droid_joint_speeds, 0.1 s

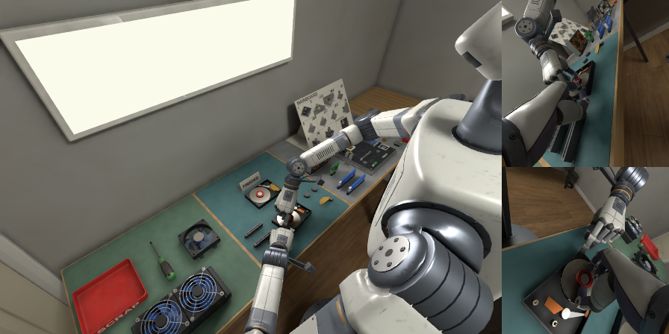R joints 43 44 -80 94 89 -48 -64, 403 -115 17, 1 0 -100, -16 99 0, 19, tips 17 23 106, 17 70 107, 6 44 65, -10 40 58, -22 40 53. L joints 28 39 -81 104 36 -20 -7, 359 -1 11, 16 -24 -96, -25 93 -27, 0, tips 33 -78 95, 29 -110 122, 5 -41 64, -10 -38 59, -22 -37 55. Torso joints 840. Base. Camera 161 446 837, 45 -60 -66, -82 -57 -4

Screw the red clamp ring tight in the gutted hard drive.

[-1.00, 0.11, 0.98, 0.51, -1.88, 0.15, 2.36, 0.95, 0.000, 0.000, 0.000, 0.000, 0.000, 0.000, 0.000, 0.000, 0.000, 0.000, 0.000, 0.000, -0.002, 0.004, -0.012, -0.01, 0.00, 0.01, 0.01, -0.02, -0.01, 0.01, 1.00, 0.000, 0.000, 0.000, 0.000, 0.000, 0.000, 0.000, 0.000, 0.000, 0.000, 0.000, 0.000, 0.000, 0.000, 0.000, -0.001, 0.000, 0.000, 0.00]
